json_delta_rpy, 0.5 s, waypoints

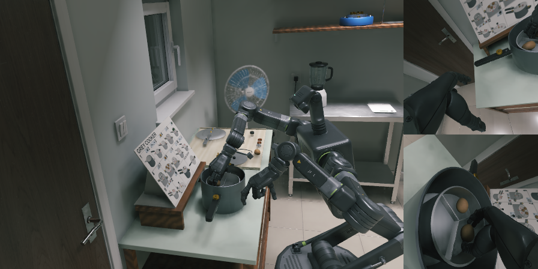R 567 41 100, 29 -19 -94, 56 83 0, 45, tips 15 17 124, 24 77 125, 6 76 125, -10 42 57, -22 41 51. L 419 364 203, 0 0 -100, -100 -9 0, 96, tips 15 12 123, 24 -106 124, 6 -106 125, -10 -40 66, -22 -39 60. Base. Camera 604 1409 911, 1 -93 -38, -100 2 -7

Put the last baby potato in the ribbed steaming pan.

{"right": {"position": {"x": -1.5, "y": -3.8, "z": 33.1}, "rotation": {"roll": 0.4, "pitch": 0.4, "yaw": -0.3}, "grip": 0.48, "thumb": {"thumb_x": 0.1, "thumb_y": 0.0, "thumb_z": 0.0}, "index": {"index_x": 0.0, "index_y": 0.4, "index_z": 0.0}, "middle": {"middle_x": 0.0, "middle_y": 1.0, "middle_z": 0.0}, "ring": {"ring_x": 0.0, "ring_y": -1.0, "ring_z": 7.3}, "little": {"little_x": 1.0, "little_y": -2.2, "little_z": 7.4}}, "left": {"position": {"x": 0.1, "y": 0.2, "z": -0.1}, "thumb": {"thumb_x": 0.1, "thumb_y": -0.1, "thumb_z": -0.1}, "index": {"index_x": -0.3, "index_y": 0.8, "index_z": 0.2}, "middle": {"middle_x": 0.1, "middle_y": -0.2, "middle_z": 0.2}, "ring": {"ring_x": -0.3, "ring_y": 0.0, "ring_z": 0.7}, "little": {"little_x": 0.3, "little_y": -0.7, "little_z": -0.4}}, "base": {"forward": -0.1, "left": 0.0, "turn_left": 0.0}}
